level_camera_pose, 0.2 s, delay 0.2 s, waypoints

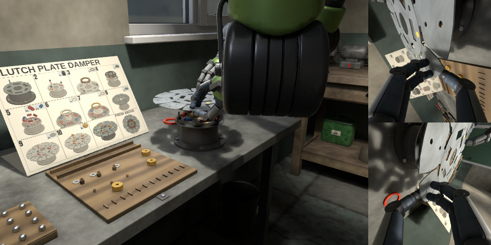R 61 202 997, -58 52 -63, -6 -79 -60, 2, tips 0 -15 145, 12 9 147, -12 -1 143. L 32 203 739, -59 53 61, 8 79 -61, 3, tips 0 16 145, 12 -9 146, -12 1 143. Base. Camera 347, 0 32 95, 100 1 0
R515551499442552437494421440002t500500500i500500500m500500500 L508551435441553561508579439003t500500500i500500500m500500500 B500500500

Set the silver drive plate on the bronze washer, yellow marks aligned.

R516554498441553439493421439000t500513495i500485494m500498499 L508554434441553561508579439000t500487495i500514494m500502499 B500499500
